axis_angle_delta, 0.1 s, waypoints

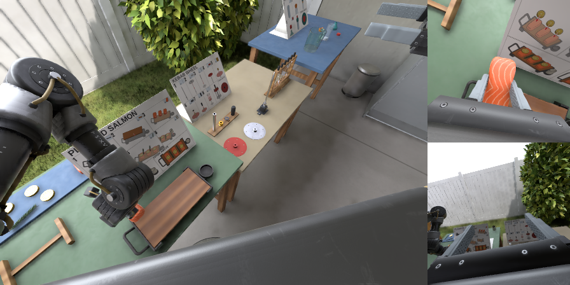R 448 -442 583, 77 64 -7, 64 -77 3, 110. L 345 239 116, 27 27 -93, 70 -71 0, 44. Base. Camera 121 -16 728, 56 -13 -82, -22 -98 0

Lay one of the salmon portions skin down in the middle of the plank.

right position: -0.1 -0.1 0.0
left position: -0.5 -11.2 0.0; rotation: -0.01 0.00 -1.00 3.4; gripper: 4.3
base: 0.0 0.0 0.0
